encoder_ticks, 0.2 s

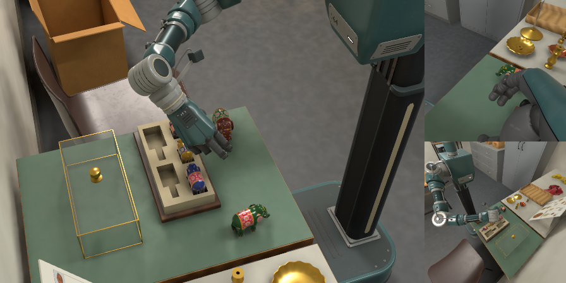R joints 59 22 -69 85 104 -85 -35, 410 63 120, -46 -10 -88, -20 98 -1, 49, tips 15 14 124, 24 79 126, 7 79 125, -10 40 66, -21 39 59. Torso joints 704. Base. Camera 695 889 1079, -21 -64 -74, -95 32 0
2721,2293,1268,3019,3233,1079,1651,49,15,14,124,24,79,126,7,79,125,-10,40,66,-21,39,59,704,0,0,2048

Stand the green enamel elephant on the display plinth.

2725,2201,1257,2921,3228,1102,1684,50,15,15,124,24,79,126,6,80,125,-10,41,65,-22,39,58,704,0,0,2048
